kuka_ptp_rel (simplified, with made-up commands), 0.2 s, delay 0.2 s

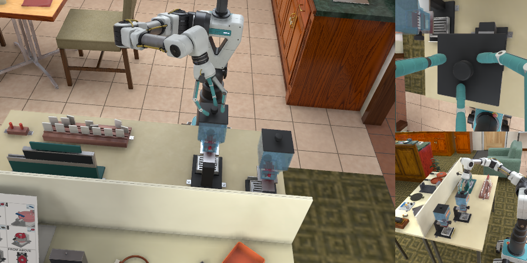R joints 113 30 -83 81 -74 84 -8, 603 28 364, 20 35 -91, -40 -82 -41, 54, tips 0 -32 199, 29 17 199, -29 16 199. Torso joints 291. Camera 1705 33 1357, -70 -4 -71, -12 99 6

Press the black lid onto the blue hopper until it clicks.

PTP_REL {A1 1.25, A2 2.03, A3 0.59, A4 2.62, A5 0.19, A6 0.28, A7 1.85}
GRIP(53.3)
SET_torso({t1 1.5})
